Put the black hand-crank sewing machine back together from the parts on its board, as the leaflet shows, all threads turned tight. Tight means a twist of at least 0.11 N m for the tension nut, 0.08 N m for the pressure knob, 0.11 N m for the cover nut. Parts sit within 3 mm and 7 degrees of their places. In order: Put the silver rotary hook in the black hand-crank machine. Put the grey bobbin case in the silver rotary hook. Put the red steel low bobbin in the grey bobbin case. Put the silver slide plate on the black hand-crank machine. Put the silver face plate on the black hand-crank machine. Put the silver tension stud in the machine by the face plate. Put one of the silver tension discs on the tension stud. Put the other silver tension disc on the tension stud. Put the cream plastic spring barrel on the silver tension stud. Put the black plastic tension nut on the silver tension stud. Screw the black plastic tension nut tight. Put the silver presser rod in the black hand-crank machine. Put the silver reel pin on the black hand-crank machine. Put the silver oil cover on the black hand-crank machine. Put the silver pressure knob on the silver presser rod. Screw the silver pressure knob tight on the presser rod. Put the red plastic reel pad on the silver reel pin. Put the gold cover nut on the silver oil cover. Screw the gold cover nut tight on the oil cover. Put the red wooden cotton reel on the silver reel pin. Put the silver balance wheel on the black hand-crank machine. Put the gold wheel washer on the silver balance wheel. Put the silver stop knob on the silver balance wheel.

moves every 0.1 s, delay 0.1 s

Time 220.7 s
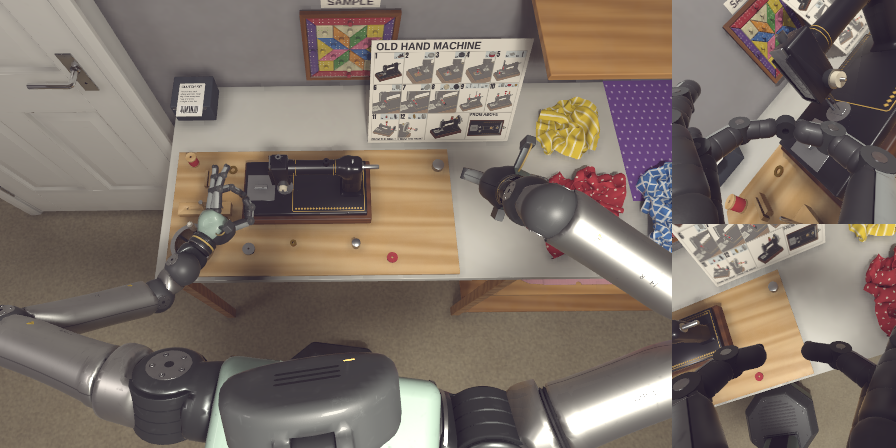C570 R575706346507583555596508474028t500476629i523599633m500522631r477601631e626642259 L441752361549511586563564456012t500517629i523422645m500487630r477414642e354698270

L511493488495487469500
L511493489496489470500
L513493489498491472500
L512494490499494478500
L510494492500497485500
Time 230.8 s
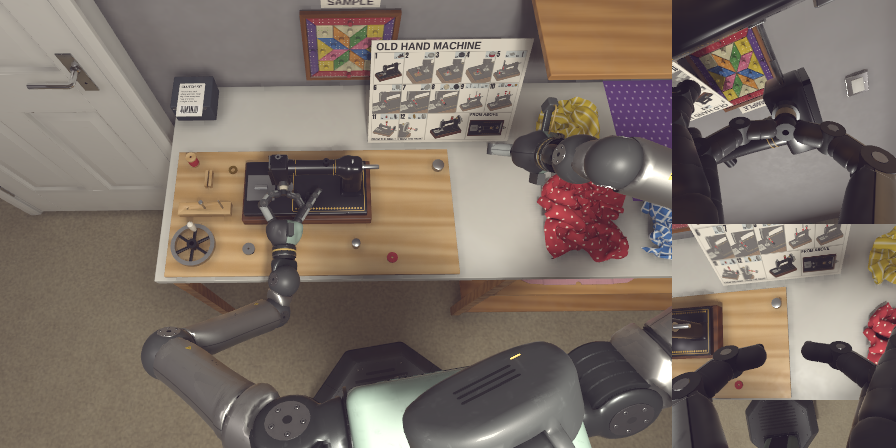C570 R588706364492583555600508503028t500476629i523599633m500522631r477601631e661642295 L464762368497493600411455495011t500517628i523422645m500488630r477414642e417725263

hold
hold
hold
L500499499500500500500
hold
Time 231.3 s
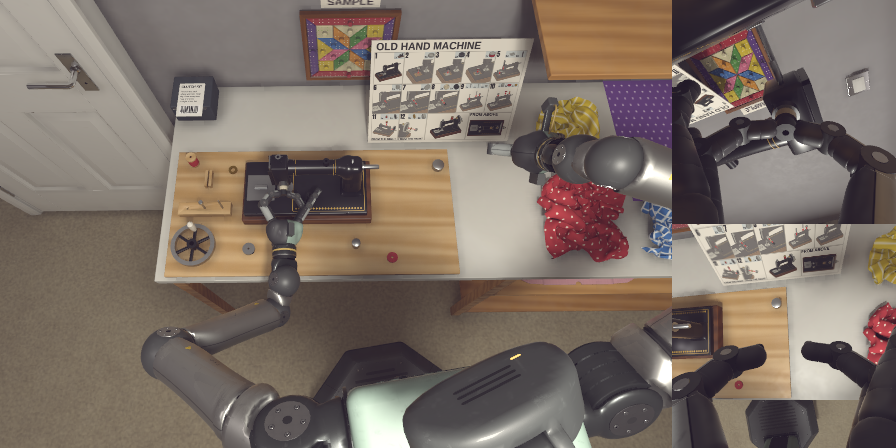C570 R588706364492583555600508503028t500476629i523599633m500522631r477601631e661642295 L464762368497494600411455495011t500517628i523422645m500488630r477414642e417724263

hold
hold
L500499499500500500500
hold
hold
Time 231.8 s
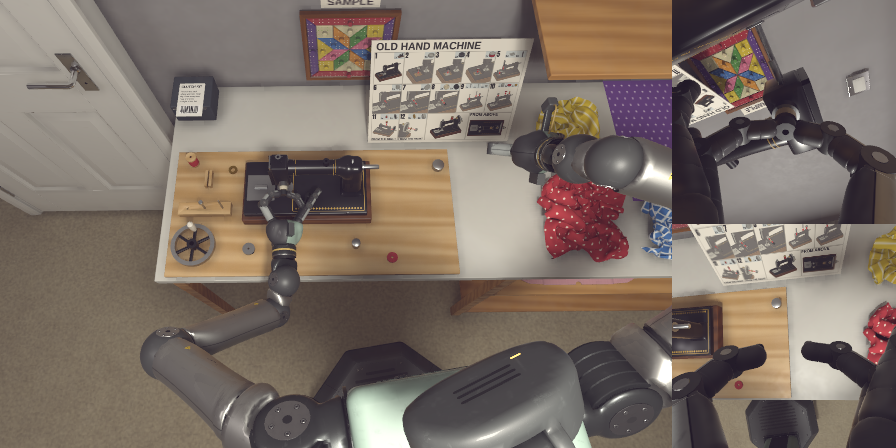C570 R588706364492583555600508503028t500476629i523599633m500522631r477601631e661642295 L464762368497494600411454495011t500517628i523422645m500488630r477414642e416724263

hold
L500500499501500496500t500496499m500507497r500498499
L501501500501501491500t500499499m500502499r500499500
L501500500501501484500t500501500m500499500
L500500499501501476500
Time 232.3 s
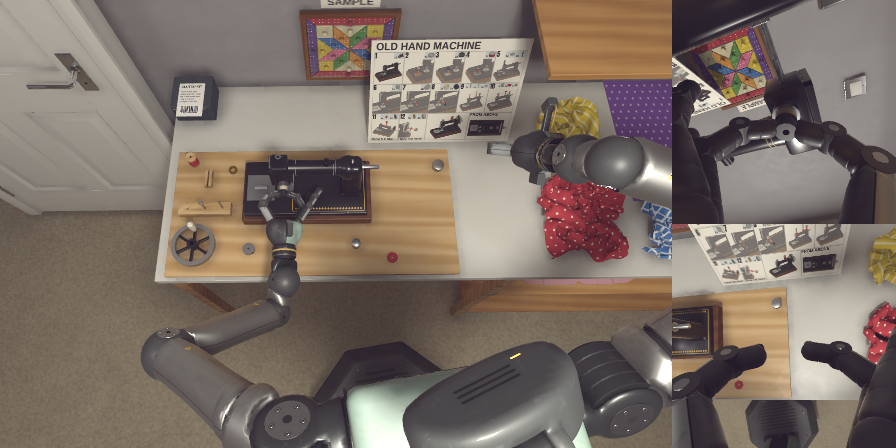C570 R588706364492583555600508503028t500476629i523599633m500522631r477601631e661642295 L464762368497493600406467495013t500518628i523422645m500487630r477413642e417725263

L500500500501502464500t500501500m500499500e501503497
L501499500502503455500m500499500
L501498499502503451500t500502500i500497499m500497500r500497498
L500498498502503450500m500497500e500504495
L499497498502502451500t500502500
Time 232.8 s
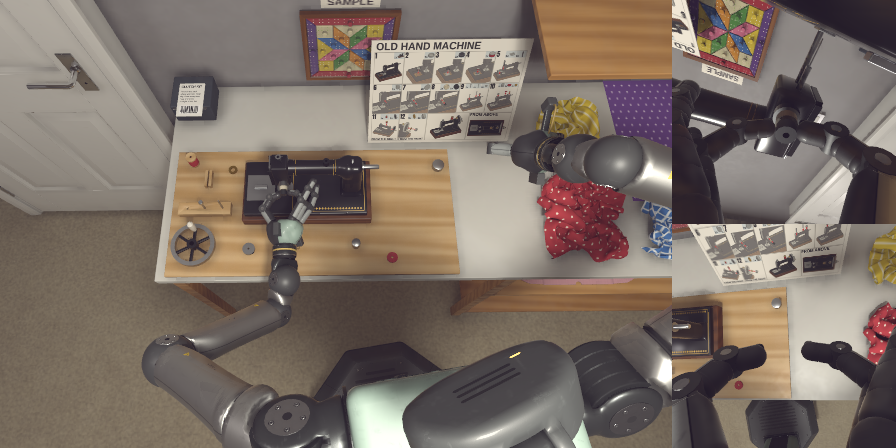C570 R588706364492583555600508503028t500476629i523599633m500522631r477601631e661642295 L464763368498494600407537500017t500520628i523421644m500484630r477414642e417727260

L500497499502503451500t500501500i500490495r500493495
L500499499502503450500t500499500i500484491m500499500r500492494e501504494
L499499499502503450500i500485490r500493495
L499499499502503450500i500489492r500488491
L499499499502502451500i500492494e501505495
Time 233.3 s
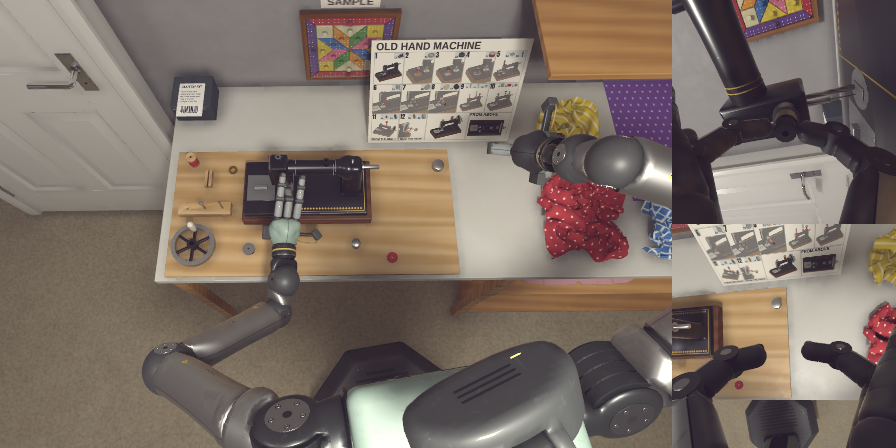C570 R588706364492583555600508503028t500476629i523599633m500522631r477601631e661641295 L464762368498494600474596505020t500520628i523405636m500482630r477410639e416729256

L499498499502502451500i500494495r500492494
L499499499503503450500r500496496
L499499498503503451500i500498498r500496496e501504495
L499500498502503451500i500496496
L499499499502503450500i500496496
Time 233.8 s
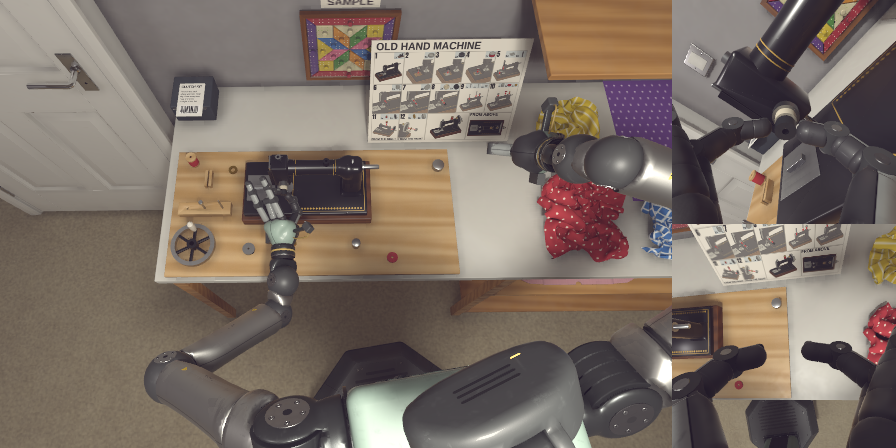C570 R588706364492583555600508503028t500476629i523599633m500522631r477601631e661642295 L463762367497493600562578507019t500519628i523400632m500482630r477400631e417731252

L500500499502503450500e502505494
L500500499502503450500i500496496
L500500499502502454500i500496496
L500500499501501471500
L500499499501501490500
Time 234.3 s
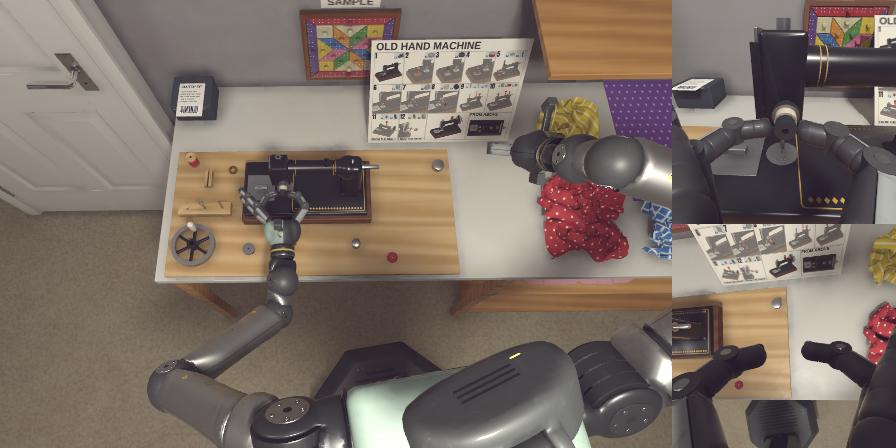C570 R588706364492583555600508503028t500476629i523599633m500522631r477601631e661642295 L463762367497494600600502503019t500519628i523400632m500482630r477397629e418734248

hold
hold
hold
hold
hold
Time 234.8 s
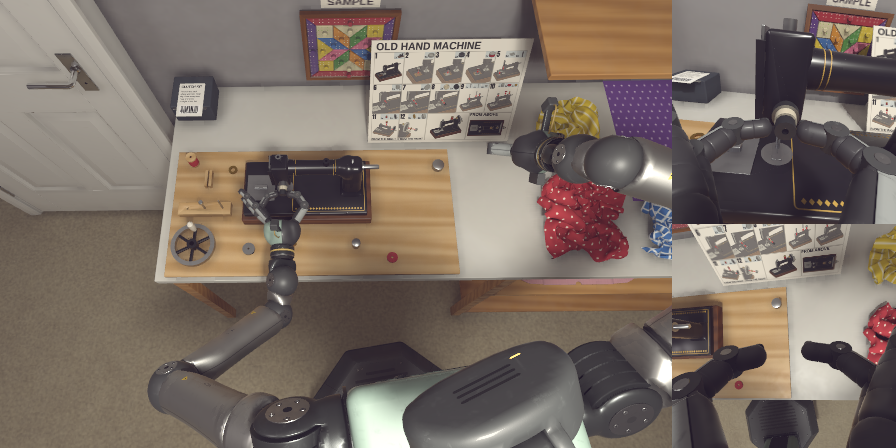C570 R588706364492583555600508503028t500476629i523599633m500522631r477601631e661642295 L463762368498493600600498502019t500519628i523400632m500482630r477397629e418735248

hold
hold
hold
hold
hold
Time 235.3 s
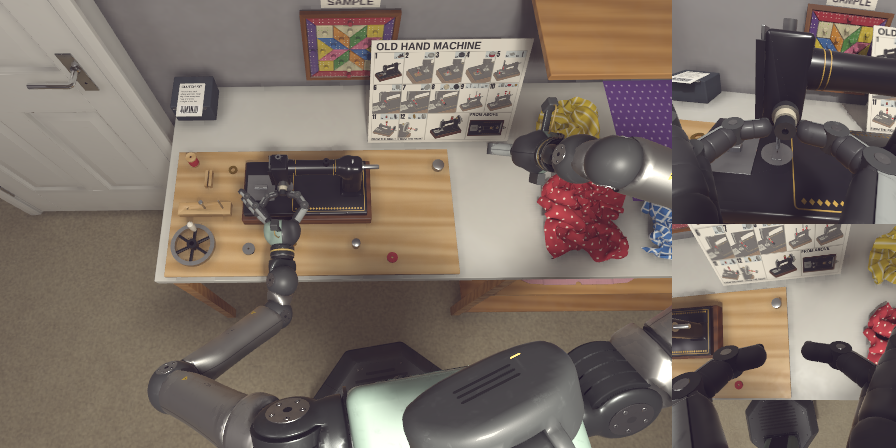C570 R588706364492583555600508503028t500476629i523599633m500522631r477601631e661642295 L463762368498493600600498502019t500519628i523400632m500482630r477397629e418735248

hold
hold
hold
L500499499500500503500t500497500i500497497m500503500
L500499499500499507500t500495500m500505500e499497505
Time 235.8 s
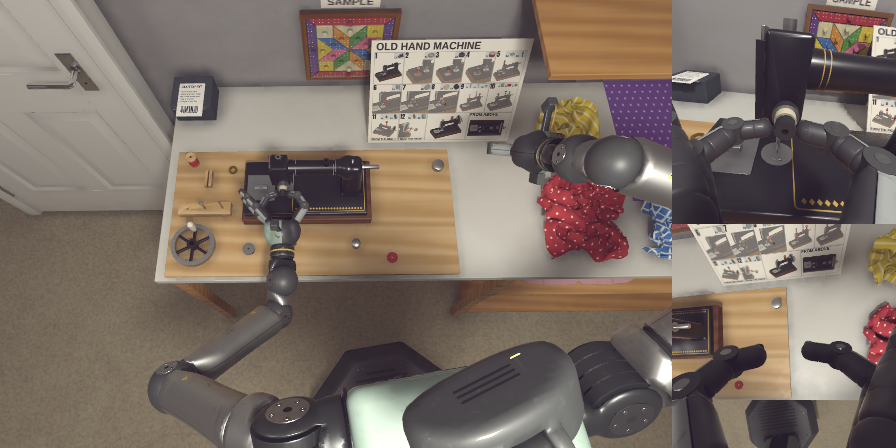C570 R588706364492583555600508503028t500476629i523599633m500522631r477601631e661642295 L463762368498493600600499502019t500519628i523400632m500482630r477397629e418735248

L500499499499499510500
L500499499499499514500t500501500m500501500
L500499499499499522500t500499499i500498498m500504497r500502502
L500498500499499531500t500497498i500501500m500508495r500505504
L501498500499498540500t500495497i500504503m500510495r500506505
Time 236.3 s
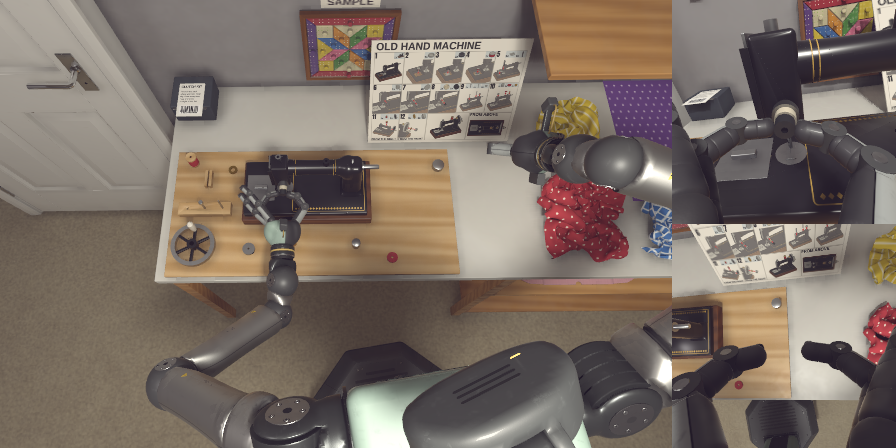C570 R588706364492583555600508503028t500476629i523599633m500522631r477601631e661642295 L463762368497494600596529504014t500517629i523402633m500485630r477398630e417733249

L501498500498497548500i500505504m500508496r500506505e499495510
L501498500498497553500t500494498i500504503m500508497r500506505
L501498500498497553500i500502502r500507505
L501499499498497554500t500494498i500502501r500507505e500494510
L502499500498497554500m500509496r500507504
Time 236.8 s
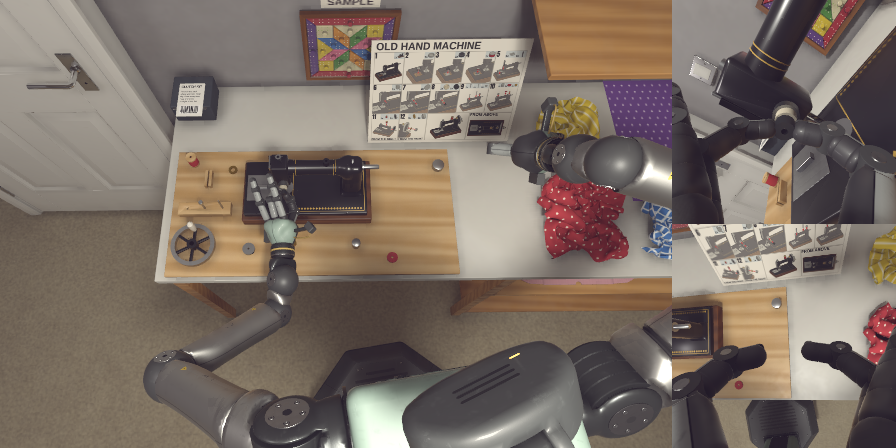C570 R588706364492583555600508503028t500476629i523599633m500522631r477601631e661642295 L463762368497494600525597507012t500516628i523410640m500486630r477409638e416730254

L502499500498497554500i500502501r500507504
L502500499498497553500i500504503r500507504e500496509
L502499500498497553500i500505503r500507504
L502500500498497554500i500503502r500507504
L502500500498497553500i500499499e501495509
